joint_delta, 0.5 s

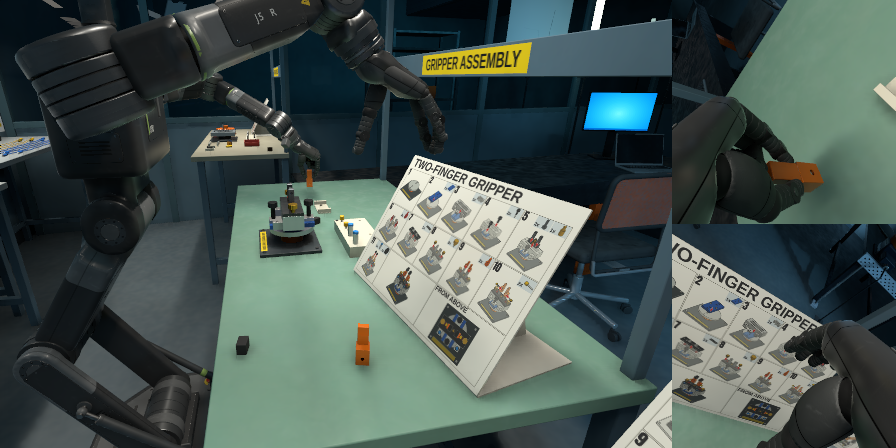R joints 99 71 -79 93 80 -75 22, 510 -418 330, 0 0 -100, 100 0 0, 96, tips 15 -12 123, 21 106 124, 4 106 125, -13 107 122, -28 104 102. L joints 98 69 -122 103 44 -45 51, 489 418 86, 2 26 -97, -100 6 0, 5, tips 15 -32 124, 16 -60 125, 6 -44 68, -10 -40 60, -21 -40 54. Torso joints 370. Base. Camera 296 -995 429, 19 92 -35, 98 -20 0

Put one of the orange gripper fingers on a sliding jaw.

Rt500500500 L531511512522536467467495t501485495i502513495m500500495r500498496l500498497 B500500500
